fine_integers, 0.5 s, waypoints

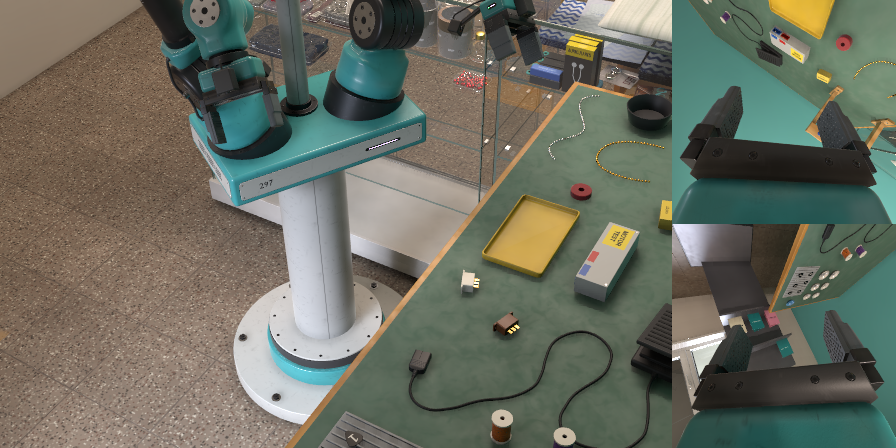R 502 -290 314, 64 -6 -76, 45 84 31, 90. L 475 245 268, 77 -12 -63, -28 81 -51, 93. Camera 1705 -646 1183, -70 29 -66, 43 90 -6
50156,-29049,31439,7155,23416,1765,8963,47471,24526,26751,-6224,22064,-4627,9340

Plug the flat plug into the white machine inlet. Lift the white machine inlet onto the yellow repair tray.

53487,-27806,29278,7965,24266,1728,5600,50610,22332,25610,31,20647,-3404,6600
